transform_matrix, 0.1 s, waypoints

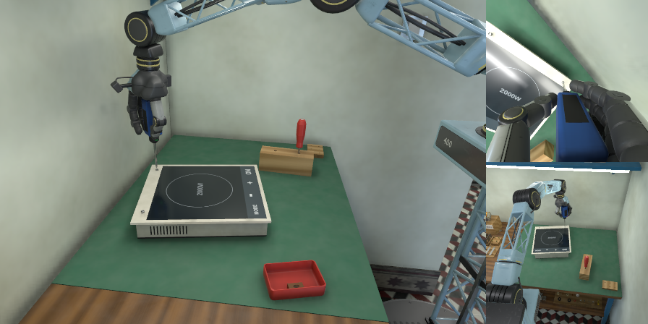R 963 -185 212, 7 -8 -99, 64 -76 11, 36, tips 0 -28 175, 30 13 174, 0 31 179, -30 30 179. Base. Camera 685 741 557, 0 -90 -43, -100 -2 4
matrix: 0.767 0.638 0.068 0.963 0.641 -0.763 -0.083 -0.185 -0.001 0.107 -0.994 0.212; gripper: 0.036; thumb: 0.000 -0.028 0.175; index: 0.030 0.013 0.174; middle: 0.000 0.031 0.179; ring: -0.030 0.030 0.179
base: 0.000 0.000 0.000

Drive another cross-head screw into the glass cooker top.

matrix: 0.768 0.637 0.068 0.963 0.641 -0.763 -0.083 -0.185 -0.002 0.107 -0.994 0.221; gripper: 0.021; thumb: 0.000 0.000 0.163; index: 0.030 0.012 0.174; middle: 0.000 0.011 0.173; ring: -0.030 0.010 0.172
